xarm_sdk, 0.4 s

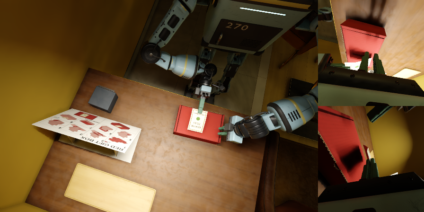R 446 -126 145, 98 -3 -21, 21 -1 98, 0. L 531 -15 161, -1 -34 -94, 100 -4 1, 14. Base. Camera 735 -282 1074, -28 -5 -96, -19 98 0
right.set_servo_cartesian([446.4, -125.9, 144.9, 102.1, 0.0, 88.4])
right.set_gripper_position(0)
left.set_servo_cartesian([530.6, -15.3, 160.7, 179.7, 20.1, 87.4])
left.set_gripper_position(111)
base.move(0.0, 0.0, 0.0)

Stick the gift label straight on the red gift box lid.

right.set_servo_cartesian([446.2, -122.4, 144.0, 102.1, 0.0, 88.3])
right.set_gripper_position(4)
left.set_servo_cartesian([530.5, -15.5, 160.9, 179.8, 20.1, 87.5])
